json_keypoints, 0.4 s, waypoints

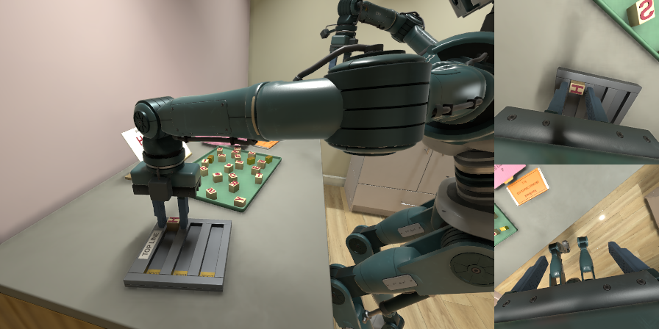R 394 -136 277, 0 0 -100, 0 -100 0, 110. L 404 588 30, 0 0 -100, -79 -61 0, 33. Base. Camera 60 784 338, 57 -70 -43, -77 -64 3
{"right": {"points": [393.6, -135.6, 396.8, 393.6, -70.6, 276.8, 393.7, -200.6, 276.9]}, "left": {"points": [404.2, 587.9, 150.5, 383.3, 572.3, 30.4, 425.1, 604.4, 30.5]}, "base": [0.0, 0.0, 0.000]}

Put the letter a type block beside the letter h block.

{"left": {"points": [408.3, 576.0, 180.9, 387.5, 559.8, 60.9, 428.8, 592.6, 60.9]}, "base": [-0.2, -0.1, 0.000]}
